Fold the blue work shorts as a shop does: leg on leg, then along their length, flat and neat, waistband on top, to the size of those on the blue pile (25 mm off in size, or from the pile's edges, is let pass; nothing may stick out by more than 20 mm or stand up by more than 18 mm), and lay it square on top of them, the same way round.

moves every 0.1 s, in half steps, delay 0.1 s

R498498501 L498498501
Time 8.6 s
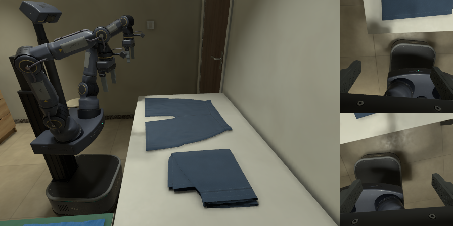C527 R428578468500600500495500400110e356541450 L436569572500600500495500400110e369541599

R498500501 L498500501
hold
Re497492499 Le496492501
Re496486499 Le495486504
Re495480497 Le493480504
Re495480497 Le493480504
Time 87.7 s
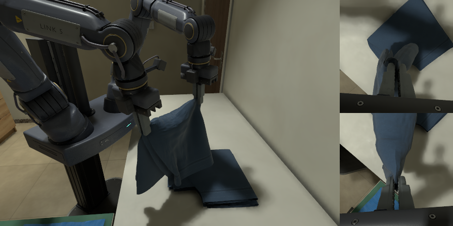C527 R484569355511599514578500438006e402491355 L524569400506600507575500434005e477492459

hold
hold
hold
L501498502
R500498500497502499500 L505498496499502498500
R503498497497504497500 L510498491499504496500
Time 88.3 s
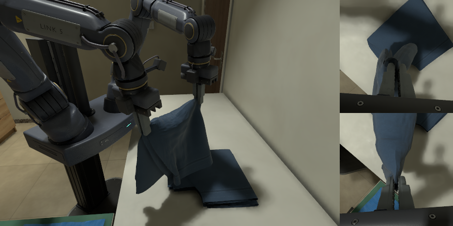C527 R484569355511599513578500437006e402491355 L525569400506600506575500434005e477492458

R506496492496508495500 L518498484496508495500
R507496489496510495500 L522498478496510493500
R509496489494512494500 L525498475495512491500
R511498488493512492500 L529498472496512489500
R511498488493512492500 L529498472496512489500
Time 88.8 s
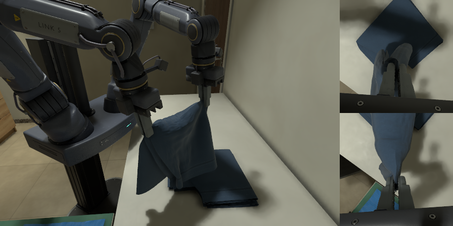C527 R486569353516598509573494432006e401491356 L530569394512599503569494428005e478494456

R511498488493512492500 L529498472495512491500
R511496488494512494500 L529498472495512491500
R511496488494512494500 L529498472494512489500
R511496488494514494500 L528498470494512489500
R511496488491512492500 L526498470495512491500
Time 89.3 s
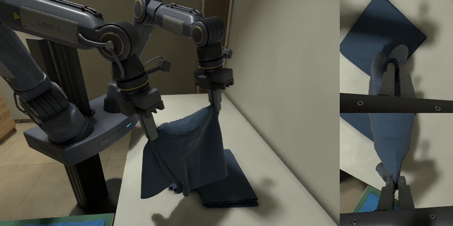C527 R490569349523597500564485424006e401490357 L538569385521598496560485421005e481498450

R511498488491512492500 L526498470493512492500
R511498488492512494500 L526500470493510492500
R511498490492512494500 L528498470493510492500
R513498489492510494500 L528500470493510492500
R513500489492510494500 L526498470492512490500
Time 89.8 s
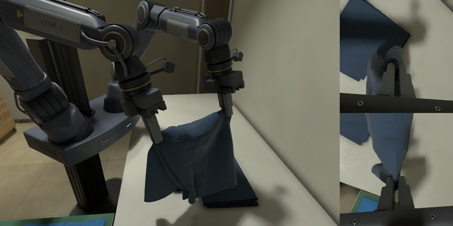C527 R493569345528595491555476420006e402490358 L545569376526596489551477417005e484503446

R511500490492512494500 L524500471492512490500
R511500490492512494500 L525498469492510490500
R513498489492512494500 L525500469493510492500
R513498489492512494500 L527498468493510492500
R513500489492512494500 L525500469493510492500
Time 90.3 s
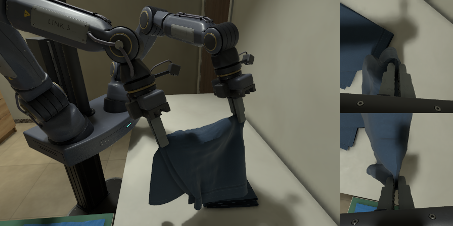C527 R497569342532593481545468416006e404490358 L552570368531593480541468414005e487508442

R513500489490512495500 L524498469493510492500
R513500487491512497500 L523498467491510492500
R513498487491510497500 L525500467491512492500
R513500487492510496500 L525500469491510492500
R514500491492512494500 L524500469491510492500
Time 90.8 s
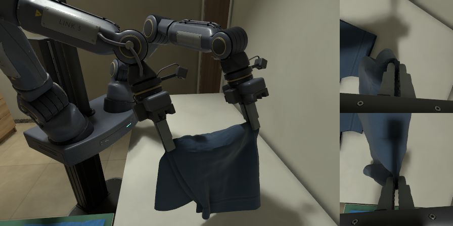C527 R501570338533590472535461415006e408490358 L558570358534590471531461413005e491515438

R515498493490512495500 L524498469491510492500
R515498495490512495500 L524500471491510492500
R516500497491512497500 L524502471491510492500
R516502499489514497500 L525500473489512493500
R516500499487514498500 L525500473489512493500
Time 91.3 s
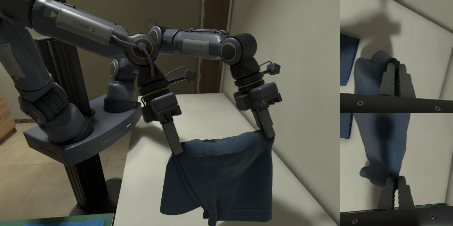C527 R505571336532587462526453415006e412491359 L564571351536586463522453414005e494521435

R517500501489514497500 L525500475487512494500
R518500503488514496500 L523502474487512494500
R516502505488514496500 L524500477489512493500
R517500507489512497500 L523500480489510493500
R513500506491510499500 L518500484492508494500
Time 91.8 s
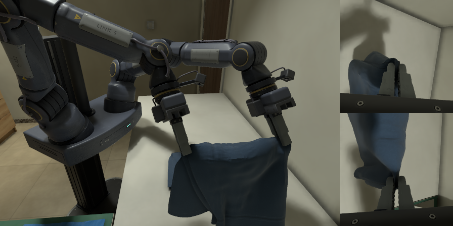C527 R510571336529581449513443419006e422492362 L571571343535579450509444418005e499536431

R508500506493508498500 L512500492492506496500
R503500503 L503500497
hold
L497498503
hold
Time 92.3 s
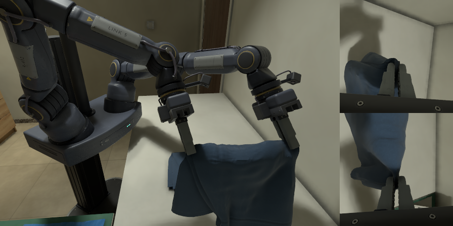C527 R512572337528579445510441420006e424493363 L573572341535577446506441419005e499543428

hold
hold
R497496503
hold
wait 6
R499502503 L499502503
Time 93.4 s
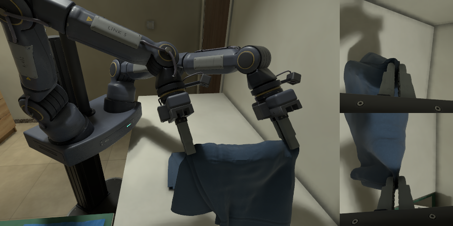C527 R512572337528579445510441420006e424493363 L573572341534577446506441419005e499543428

R497508503 L499508503
R497514503500502500500 L499514504e503490510
R497518503 L498518507e506478517
R497518505 L499518509e506476517
R496518506 L499518509e506480513
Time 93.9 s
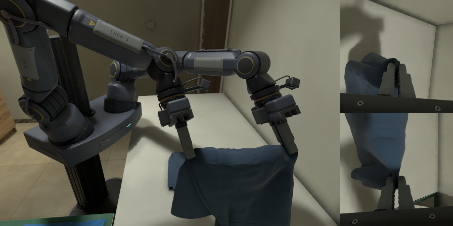C527 R512576337527579445510441420006e426494363 L573576341534577446506441419005e500538431

R496522508500502500500 L499522509501500497500e506488511
R496522508 L499522509
R496520508 L499520509
R496518508 L499518511
R497518509500502500500 L499518511
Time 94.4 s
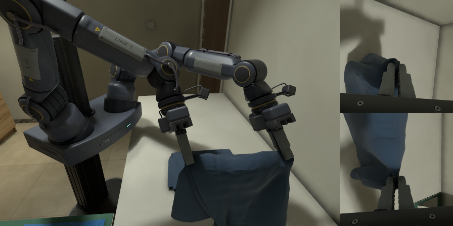C527 R512581338527579445509441419006e428494363 L573581343535577447506442419005e501535433

R497520511498502501500 L499518511497500499500
R496520512 L498520513
R496520514 L498520513
R496518514498502501500 L499518515498500501500
R497518516 L499518517
